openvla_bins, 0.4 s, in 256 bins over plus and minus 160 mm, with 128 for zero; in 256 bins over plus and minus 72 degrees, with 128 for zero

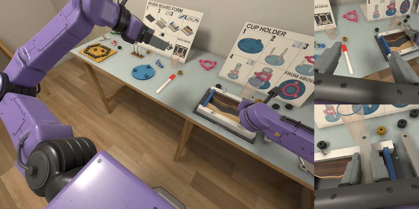R 407 0 585, 49 -19 85, 81 46 -37, 23. L -3 -231 473, 73 6 68, 45 70 -55, 94. Base. Head 34 52. Camera 546, 0 -62 -78

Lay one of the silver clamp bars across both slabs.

128 129 130 128 128 128 0 128 128 128 128 128 128 255 128 128 128 128 128
